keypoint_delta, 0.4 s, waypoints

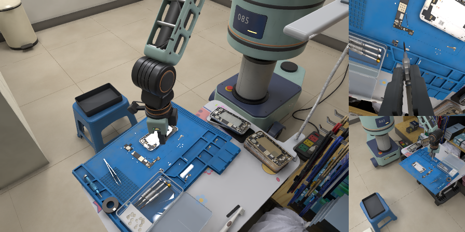R -38 547 429, 5 100 -3, 15 2 99, 10. Camera 1083, -1 71 70, 100 1 0

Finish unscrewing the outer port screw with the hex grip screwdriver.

R465522563562482469573482444
